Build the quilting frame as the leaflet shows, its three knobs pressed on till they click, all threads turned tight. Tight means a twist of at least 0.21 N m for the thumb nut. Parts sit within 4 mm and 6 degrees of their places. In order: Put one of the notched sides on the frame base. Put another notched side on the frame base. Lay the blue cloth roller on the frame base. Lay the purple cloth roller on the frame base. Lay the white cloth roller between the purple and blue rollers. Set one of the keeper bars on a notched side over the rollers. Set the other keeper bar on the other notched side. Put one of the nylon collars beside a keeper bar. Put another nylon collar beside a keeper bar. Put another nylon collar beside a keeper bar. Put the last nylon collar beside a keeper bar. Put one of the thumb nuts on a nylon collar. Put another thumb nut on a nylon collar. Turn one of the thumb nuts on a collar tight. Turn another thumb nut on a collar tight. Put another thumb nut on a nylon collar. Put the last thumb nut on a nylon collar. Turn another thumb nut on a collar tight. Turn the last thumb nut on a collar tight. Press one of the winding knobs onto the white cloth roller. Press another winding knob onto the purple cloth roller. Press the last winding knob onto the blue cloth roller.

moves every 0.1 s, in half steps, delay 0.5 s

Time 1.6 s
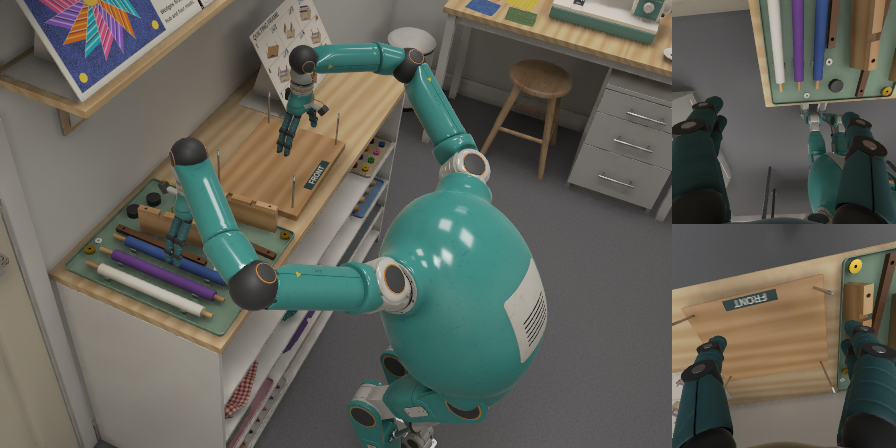C544 R501799636500600500447500416126t500425646i512574647m488574647e570754659 L447787524500600501553499585126t500575645i512426647m488426647e483753463

hold
R500502500 L500502500
Re500496500 Le501494497
R500502500e501488502 L500502500e502484496
Re503482501 L500502500e504476495
R500504500e503478501 L500504500e506472494
R498504501e502474499 L500504500e506468494
Re503470498 Le506462494
Re503470498 Le507460496
Re504470495 Le508458497
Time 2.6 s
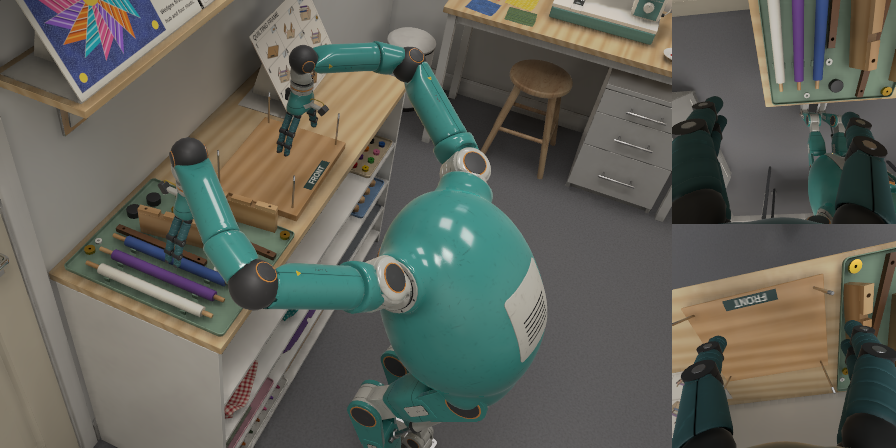C544 R501799636500600500446500416126t500425646i512574647m488574647e571751660 L447787524500600501553499585126t500575645i512426647m488426647e484750463

Re503472493 Le508460497
R500500500e503474493 L502498499e508464497
R500498500e503480493 Le506470498
R500498500e501486494 L500498500
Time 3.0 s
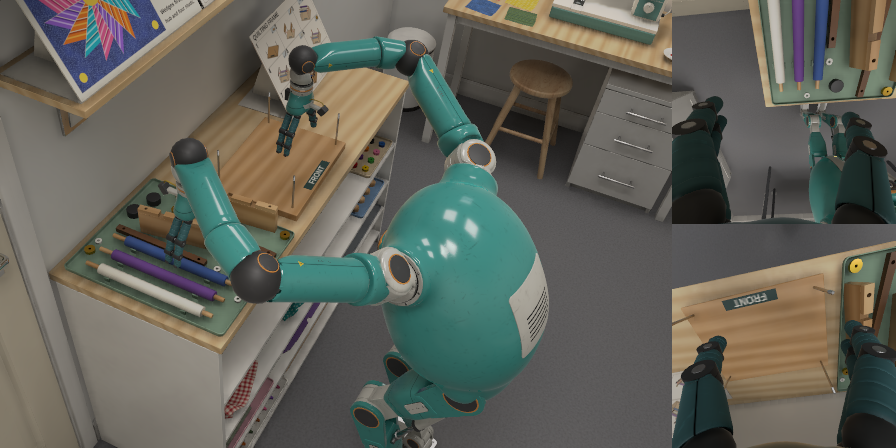C544 R501799636500600500447500415126t500425646i512574647m488574647e571745659 L447787524500600501553500585126t500575645i512426647m488426647e485742461

L500498500
hold
R502496499
hold
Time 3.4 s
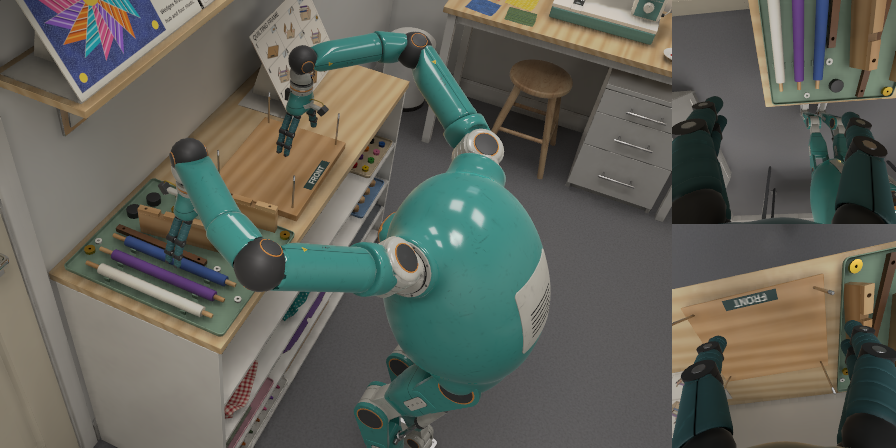C544 R501799636500600500447500415126t500425646i512574647m488574647e572740658 L447787524500600500553500585126t500575645i512426647m488426647e487734461

R500498500 L500498500
Rt500501500i500499500m500499500 Lt500499500i500501500m500501500
R512504507t500509500i500491500m500491500 L505500497500490500500t500491500i500509500m500509500
R533510517500502500500t500512500i500488500m500488500 L514504493500472500500t500488500i500512500m500512500
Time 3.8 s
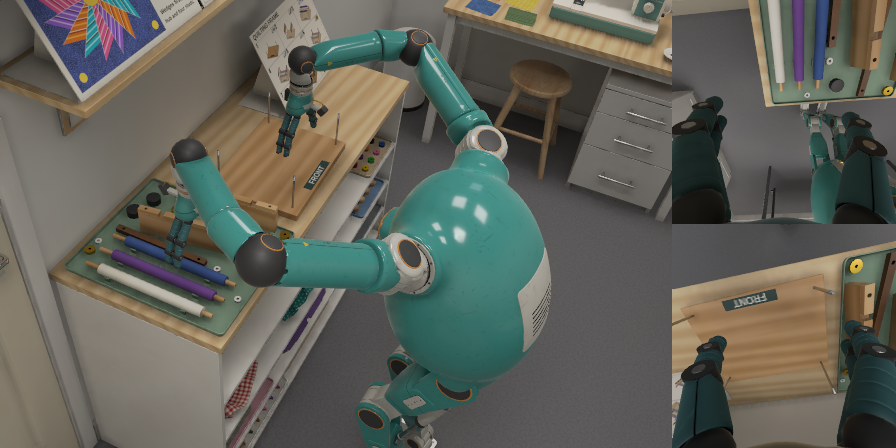C544 R501799636500600500447500415126t500425646i512574647m488574647e572739657 L447787524500600500553500585126t500575645i512426647m488426647e487733461

R553518529500504500500t500511500i500489500m500489500 L524506489500454500500t500489500i500511500m500511500e512496482
R572524539500504500500t500508499i500490499m500490499 L530508487500442500500t500491500i500511500m500511500
R579530543500504500500t500507500i500489500m500489500 L533508485500434500500t500493500i500511500m500511500
R581530545500504500500t500506500i500489500m500489500 L532510483500432500500t500494500i500511500m500511500
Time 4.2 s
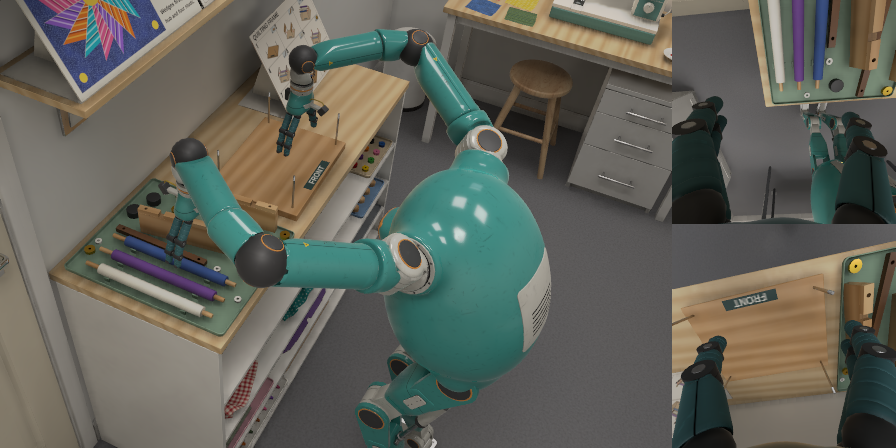C544 R501799636500600500447500415126t500426646i512573647m488573647e573739658 L447787524500600501552500585126t500574646i512427647m488427647e487734461

R579530543500504500500t500506500i500488500m500488500 L532510483500432500500t500494500i500511500m500511500
R578528541500504500500t500507500i500489500m500489500 L535510484500432500500t500494500i500511500m500511500
R569526535t500507500i500489500m500489500 L535510484499430498500t500493500i500511500m500511500
R552518528499502498500t500508500i500488500m500488500 L532510483499430498500t500492500i500511500m500511500
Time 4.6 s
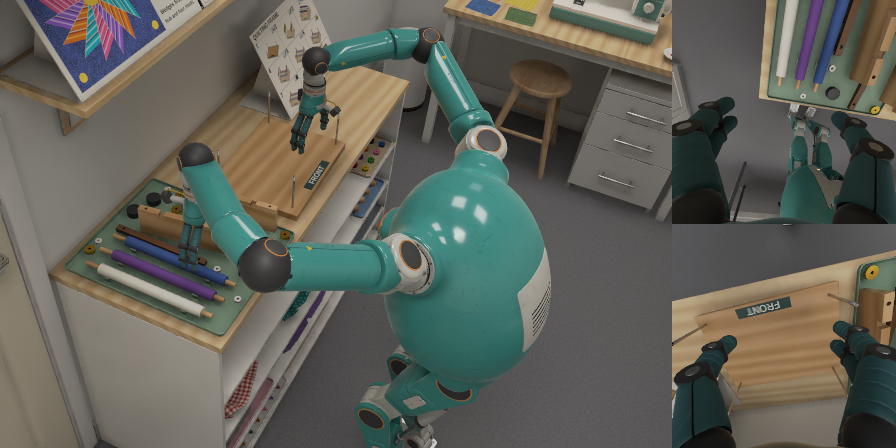C544 R514804643500600500445500417102t500439646i512558647m488558647e587741665 L453789522500600500518500598102t500561646i512441647m488441647e490734456

R531512518501502497500t500509500i500488500m500488500 L532510483500430500500t500491500i500512500m500512500
R512504507t500509500i500488500m500488500 L532510483500432500500t500491500i500512500m500512500
Rt500509500i500488500m500488500 L532510483499432498500t500491500i500512500m500512500
Rt500509500i500489500m500489500 L532512483499432498500t500491500i500506500m500506500
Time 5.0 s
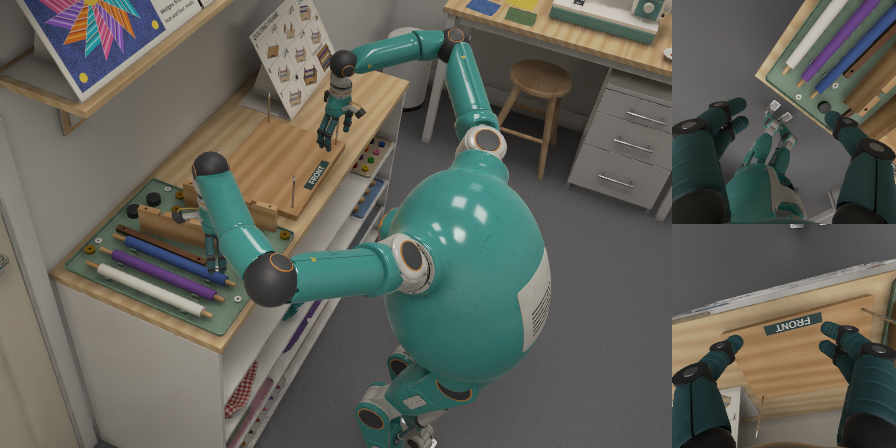C544 R531810653499600500442500418081t500447646i512545647m488545647e605744671 L460791518499600501467499594082t500554646i512454647m488454647e493737450

Rt500512500i500494500m500494500 L533512485500432500500t500489500i500506500m500506500
Rt500512500i500496500m500496500 L535510484500432500500t500488500
Rt500512500i500498500m500498500 L529508486500440500500t500497499i500504499m500504499
Rt500503499i500496499m500496499 L521506488499454498500t500489497i500510497m500510497
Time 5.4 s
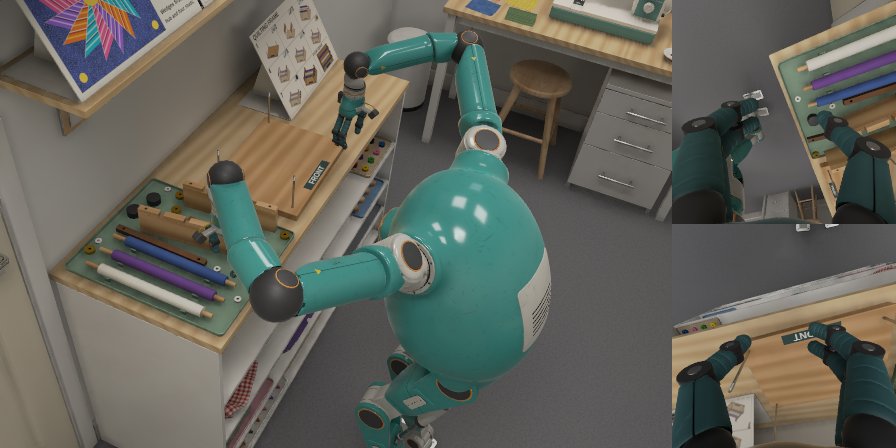C544 R537813656500600500441500419058t500457646i512532647m488532647e608745671 L467793515500600500425500566059t500544646i512468647m488468647e495740445

Rt500510496i500490497m500490497 L513504494499472498500t500496499i500502499m500502499
Rt500504499i500497499m500497499 Lt500488498i500506499m500506499
Rt500512497i500494498m500494498 Lt500500501i500495501m500495501
Rt500500502i500505502m500505502 L500500500502500499500
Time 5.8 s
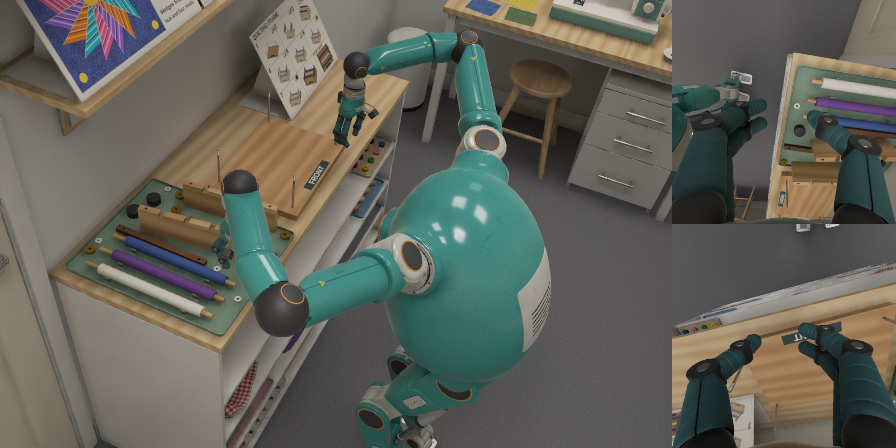C544 R537812656500600500441500419037t500469646i512523647m488523647e608744671 L474796511499600500402499521040t500531646i512474647m488474647e498743440

Rt500498502 Li500495501m500495501
hold
B501502502
Rt500499500i500501500m500501500 B504506506
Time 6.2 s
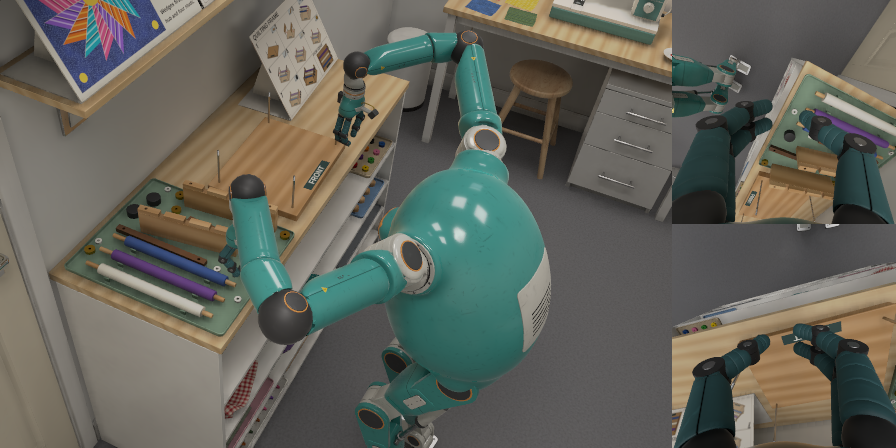C544 R537812656500600500441500419022t500478644i512517645m488517645e608744671 L477796510500600500400500504026t500523644i512480645m488480645e499744439

B508512513
R497500499500500500500 B512519519
L496502498500500500500 B516525525
B518529529
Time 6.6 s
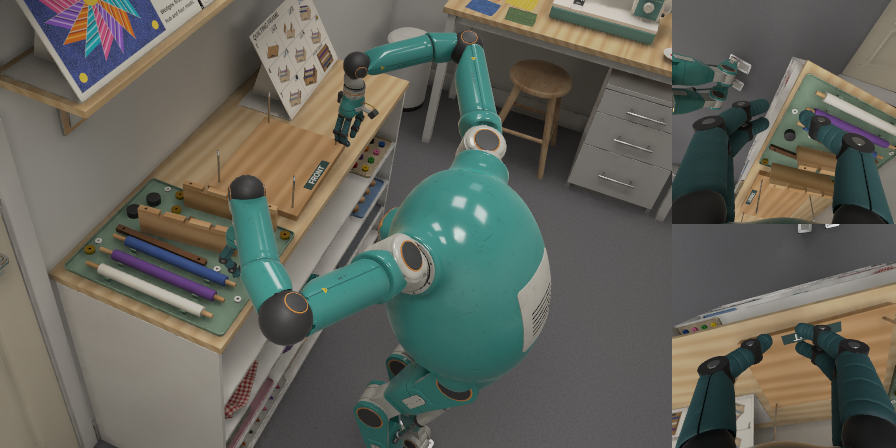C544 R536812655500600500441500419027t500477646i512521647m488521647e608744671 L477796510500600500400500504033t500526645i512475646m488475646e499744439

B520532533
B521535535
B522536536
B522536536
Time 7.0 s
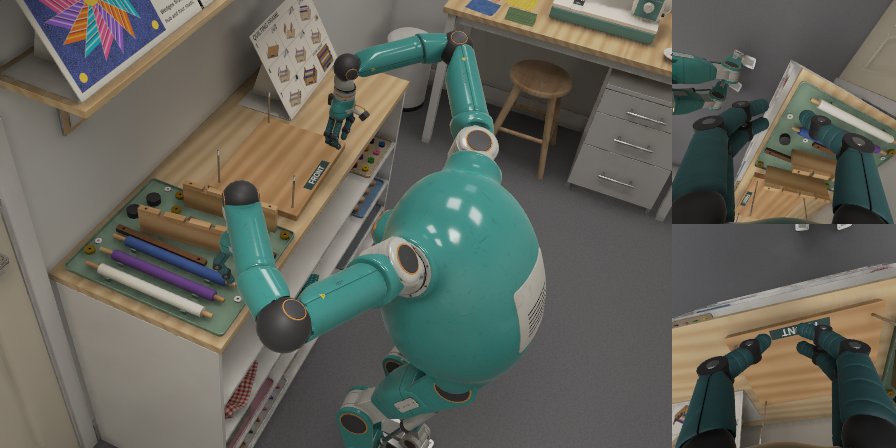C544 R525812650500600500445500416028t500477646i512522647m488522647e593745668 L472796502500600500400500499033t500526645i512475646m488475646e496744430

B521534535
B520531532
B517528528
B515524524
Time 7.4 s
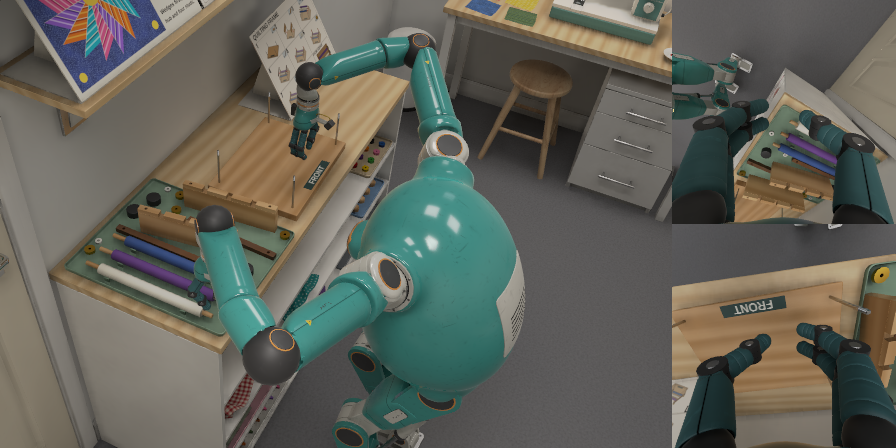C544 R499812634500600500454500411028t500477645i512522647m488522647e564745658 L461796482500600500401500489033t500526645i512475646m488475646e492744412

B511518519
B508512512
L502498503 B504505506
hold
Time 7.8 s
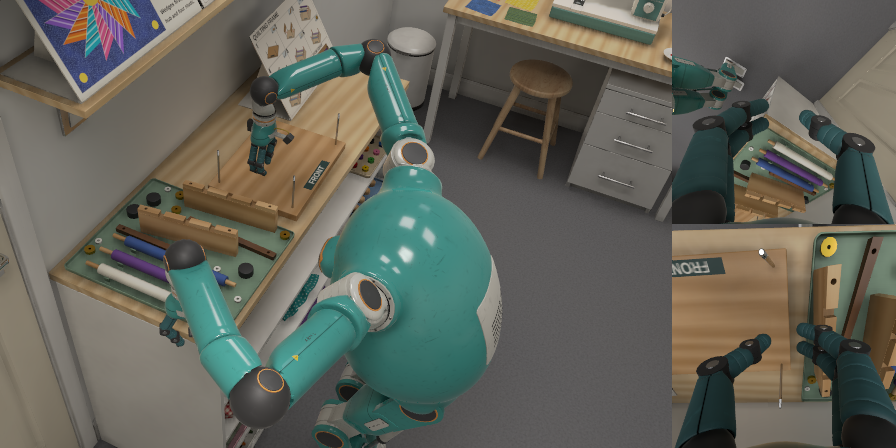C544 R474812616500600500463500407028t500477645i512522647m488522647e537744647 L451797460500600500402500479033t500526645i512475646m488475646e490744395

hold
hold
hold
hold
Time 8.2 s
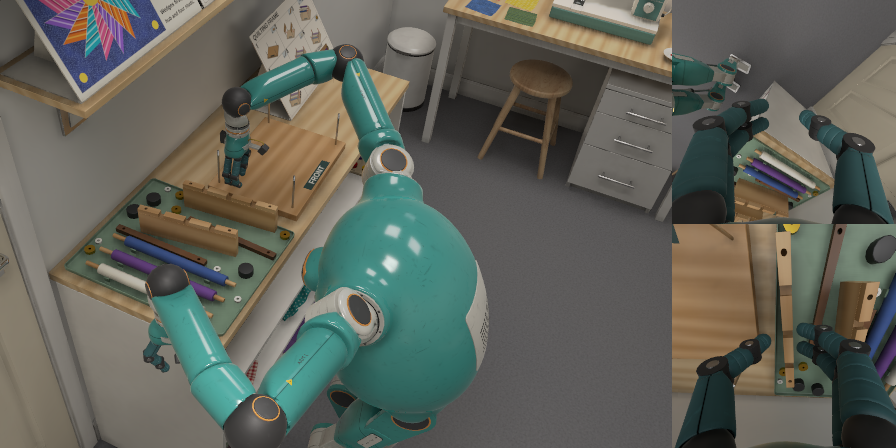C544 R462812606500600501468501405028t500477645i512522647m488522647e526744642 L448797449500600501403500474033t500526645i512475646m488475646e490744387

hold
R500500500
hold
hold
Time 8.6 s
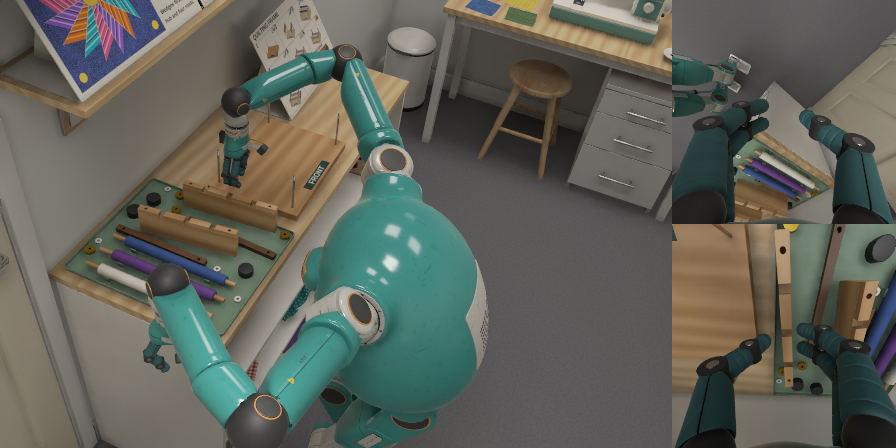C544 R463812606500600500468500405028t500477645i512522647m488522647e527744642 L448796449500600500403500474033t500526645i512475646m488475646e490744388

R499516498
R501532497
R502538499
R502532499
R501518497500498500500
hold
